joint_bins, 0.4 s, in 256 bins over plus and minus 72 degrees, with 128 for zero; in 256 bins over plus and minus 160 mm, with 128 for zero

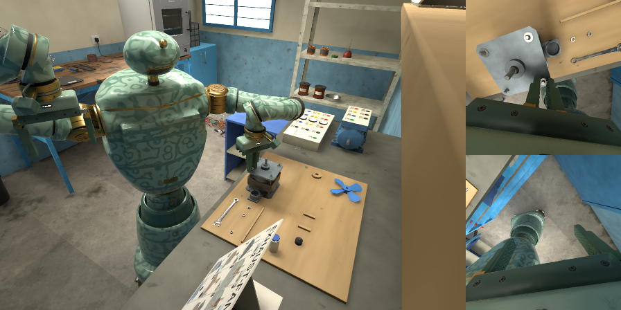R joints 154 64 -93 122 -105 148 -172, 318 -278 316, 0 0 -100, 0 -100 0, 110. L joints 94 58 -67 132 -131 133 24, 389 232 121, 0 0 -100, -1 -100 0, 12. Torso joints 238. Base. Camera 946 -193 633, -71 44 -56, 51 86 3

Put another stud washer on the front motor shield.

128 128 128 128 128 128 128 255 127 128 128 129 128 127 129 52 128 128 128 128
